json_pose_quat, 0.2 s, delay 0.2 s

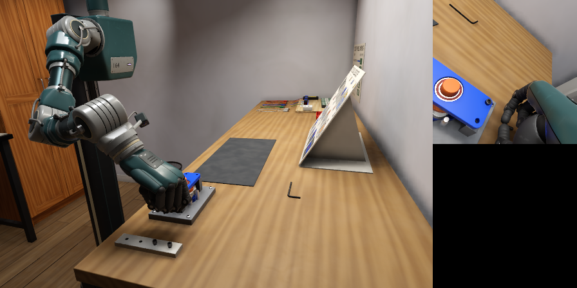R 563 -488 32, 0 1 -100, 100 5 0, 0, tips 18 37 106, 20 53 108, 7 45 63, -10 42 56, -22 42 51. Base. Camera 832 -896 318, -35 89 -30, 94 35 -6
{"arm": {"position": [0.563, -0.488, 0.032], "rotation": [0.006, -0.689, -0.725, -0.003], "gripper": 0.000, "thumb": [0.018, 0.037, 0.106], "index": [0.020, 0.053, 0.108], "middle": [0.007, 0.045, 0.063], "ring": [-0.010, 0.042, 0.056], "little": [-0.022, 0.042, 0.051]}, "base": [0.000, 0.000, 0.000]}

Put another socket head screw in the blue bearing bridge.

{"arm": {"position": [0.563, -0.488, 0.059], "rotation": [0.054, -0.705, -0.705, -0.056], "thumb": [0.018, 0.041, 0.104], "index": [0.020, 0.048, 0.105], "middle": [0.007, 0.044, 0.064], "ring": [-0.011, 0.042, 0.056], "little": [-0.021, 0.042, 0.051]}}
